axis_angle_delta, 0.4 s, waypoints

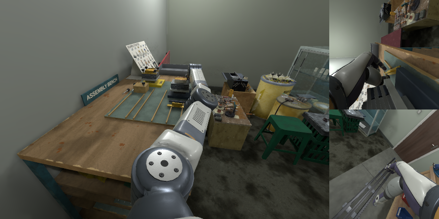R 625 1 110, 0 0 -100, 100 0 0, 96, tips 15 -12 123, 21 106 124, 4 106 125, -13 107 122, -28 104 102. L 321 994 38, -43 55 -72, -75 -66 -6, 7, tips 15 -31 125, 16 -62 125, 6 -43 74, -10 -40 67, -21 -40 59. Base. Head 83 31. Camera 61 89 391, 10 85 -52, 99 -12 0

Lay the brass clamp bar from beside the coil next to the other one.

right position: 0.0 0.0 0.0
left position: 0.0 0.0 -0.7; rotation: 0.02 -0.98 -0.20 0.1; thumb: 0.0 0.0 0.0; index: 0.0 0.0 0.0; middle: 0.0 0.0 0.0; ring: 0.0 0.0 0.0; little: 0.0 0.0 0.0
base: 0.0 0.0 0.0
